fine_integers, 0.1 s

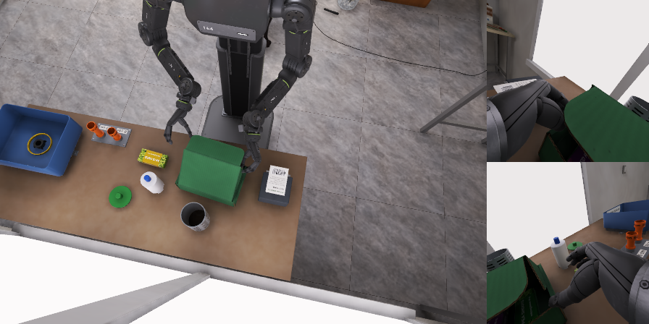R 418 -136 901, 72 42 -56, 53 -85 4, 68, tips 13 -1 105, 18 80 105, 4 80 105, -10 80 102, -23 80 90. L 489 131 883, 75 -46 -47, -53 -85 0, 0, tips 12 -32 104, 17 -44 105, 3 -43 104, -10 -44 101, -23 -42 92. Base. Camera 815 193 1935, -32 -6 -94, -20 98 1
41806,-13625,90076,-24823,-7476,-13407,6836,1258,-124,10466,1777,7965,10526,355,7979,10535,-1028,8027,10211,-2305,8042,8960,48877,13100,88305,23798,-6825,14335,0,1182,-3208,10369,1693,-4399,10450,333,-4304,10410,-957,-4367,10066,-2263,-4207,9161,0,0,0

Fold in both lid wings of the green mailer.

42672,-13664,94411,-24233,-10228,-11707,6841,1267,-102,10485,1773,7990,10522,357,8005,10535,-1022,8052,10208,-2300,8061,8951,48885,13064,88220,23792,-6859,14253,20,1493,-5579,9190,1617,-2681,9627,378,-3785,10143,-999,-4406,10055,-2272,-4245,9160,-2,2,0
